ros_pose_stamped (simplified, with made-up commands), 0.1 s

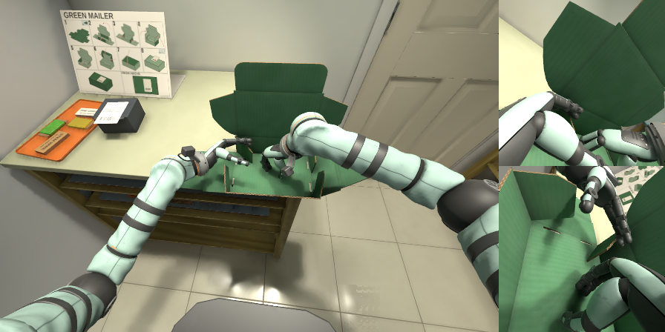R 518 -10 838, -9 -11 -99, 61 78 -14, 35, tips 13 16 104, 18 63 105, 3 63 105. L 524 70 910, 3 -100 -9, -99 -5 16, 79, tips 13 7 104, 18 -86 105, 6 -84 105. Base. Head 7 43. Camera 153 9 1329, 61 9 -79, 12 -99 -2
right_pose: {position: {x: 0.5183, y: -0.0101, z: 0.8383}, orientation: {x: -0.327, y: -0.943, z: 0.065, w: 0.023}}
right_gripper: {position: 0.0346}
right_thumb: {thumb_x: 0.0126, thumb_y: 0.0159, thumb_z: 0.1040}
right_index: {index_x: 0.0177, index_y: 0.0635, index_z: 0.1053}
right_middle: {middle_x: 0.0030, middle_y: 0.0628, middle_z: 0.1051}
left_pose: {position: {x: 0.5241, y: 0.0696, z: 0.9104}, orientation: {x: 0.569, y: -0.469, z: 0.447, w: 0.506}}
left_gripper: {position: 0.0794}
left_thumb: {thumb_x: 0.0130, thumb_y: 0.0070, thumb_z: 0.1044}
left_index: {index_x: 0.0175, index_y: -0.0857, index_z: 0.1054}
left_middle: {middle_x: 0.0056, middle_y: -0.0842, middle_z: 0.1054}
base: {forward: 0.0000, left: 0.0000, turn_left: 0.000}
head: {pan: 0.120, tilt: 0.751}

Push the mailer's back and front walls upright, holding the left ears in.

right_pose: {position: {x: 0.5187, y: -0.0112, z: 0.8292}, orientation: {x: -0.327, y: -0.942, z: 0.076, w: 0.025}}
right_gripper: {position: 0.0423}
right_thumb: {thumb_x: 0.0127, thumb_y: 0.0158, thumb_z: 0.1040}
right_index: {index_x: 0.0180, index_y: 0.0778, index_z: 0.1055}
right_middle: {middle_x: 0.0029, middle_y: 0.0627, middle_z: 0.1051}
left_pose: {position: {x: 0.5236, y: 0.0693, z: 0.9000}, orientation: {x: 0.573, y: -0.464, z: 0.442, w: 0.511}}
left_gripper: {position: 0.0802}
left_thumb: {thumb_x: 0.0132, thumb_y: 0.0062, thumb_z: 0.1048}
left_index: {index_x: 0.0181, index_y: -0.0851, index_z: 0.1048}
left_middle: {middle_x: 0.0008, middle_y: -0.0860, middle_z: 0.1045}
base: {forward: 0.0000, left: 0.0001, turn_left: 0.000}
